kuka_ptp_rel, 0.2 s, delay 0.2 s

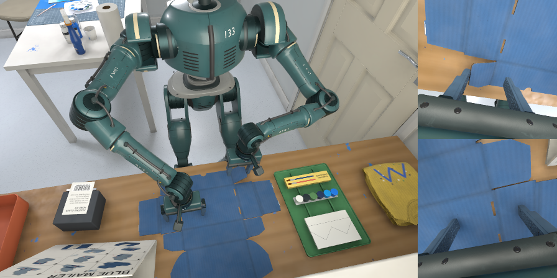R joints 92 26 -125 83 97 -56 55, 499 -157 755, 1 0 -100, 0 -100 0, 110. L joints 58 28 -78 106 64 -90 74, 388 56 792, -1 -8 -100, 0 -100 8, 63. Torso joints 355. Base. Camera 824 -136 1576, -61 11 -79, 19 98 0

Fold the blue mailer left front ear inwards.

R: PTP_REL {A1 -0.07, A2 -0.08, A3 0.04, A4 -0.20, A5 0.10, A6 -0.06, A7 -0.15}
L: PTP_REL {A1 -1.69, A2 0.04, A3 2.02, A4 0.06, A5 0.84, A6 4.10, A7 -1.18}
L: GRIP(60.2)
